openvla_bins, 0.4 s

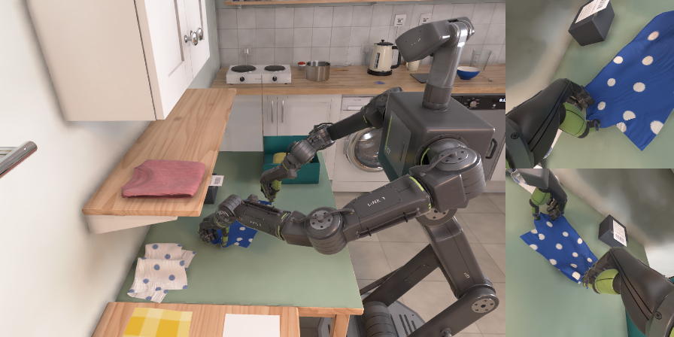R 66 108 1222, 3 86 52, -96 -12 24, 0, tips 13 43 125, 21 46 124, 4 50 126, -13 47 122, -28 49 109. L -115 241 1147, 2 86 51, 68 36 -64, 31, tips 15 -24 124, 21 -69 126, 4 -70 125, -13 -70 122, -28 -72 109. Base. Camera 1625, -3 -86 -51

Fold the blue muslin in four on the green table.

128 128 128 128 128 128 0 128 128 128 128 128 128 128 128 128 128 128 128 128 128 128 128 127 129 128 128 128 46 128 125 128 128 132 128 128 133 128 128 133 128 128 133 128 128 128 128
